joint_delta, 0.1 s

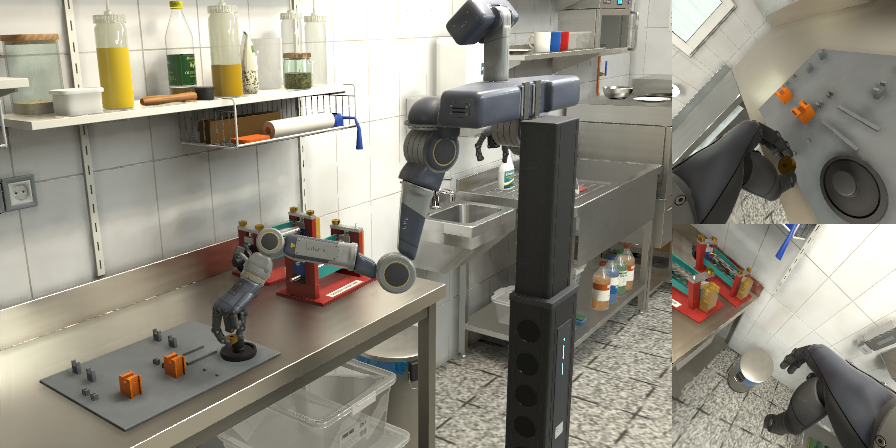R joints 99 52 -31 115 73 -115 -14, 282 -461 362, 0 0 -100, 100 1 0, 70, tips 15 4 124, 24 89 126, 6 89 125, -10 41 65, -22 39 59. L joints 68 24 -31 80 -13 -73 44, 381 599 89, 0 0 -100, -18 -98 0, 19, tips 15 -29 124, 24 -62 125, 7 -64 125, -10 -40 61, -21 -40 55. Torso joints 787. Base. Camera -821 1602 768, 63 -73 -26, -76 -65 -3

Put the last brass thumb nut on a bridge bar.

R499500500500500500501501t500500500r500500499l500500500 L505456463616485419502485t502478492i498511496m499513495r500500498l500500499 B500500500
